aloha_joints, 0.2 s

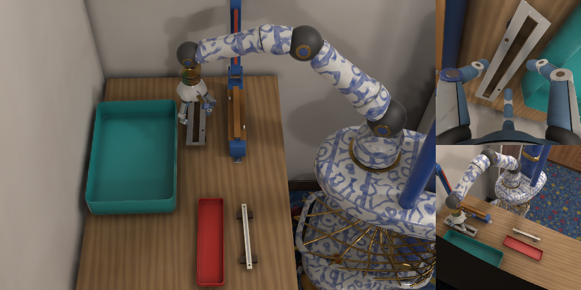R joints 3 46 18 65 -13 71 -5, 638 66 66, 1 1 -100, 95 31 1, 72, tips 0 -46 147, 38 22 147, -37 21 147. Torso joints 399. Camera 159 1132 1448, 21 -56 -80, -94 -33 -2
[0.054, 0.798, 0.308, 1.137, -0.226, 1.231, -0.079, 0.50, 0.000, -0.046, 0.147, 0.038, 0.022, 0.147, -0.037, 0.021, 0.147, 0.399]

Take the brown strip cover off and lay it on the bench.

[0.072, 0.713, 0.318, 1.176, -0.209, 1.279, -0.095, 0.36, 0.000, -0.034, 0.147, 0.028, 0.016, 0.147, -0.027, 0.016, 0.147, 0.399]
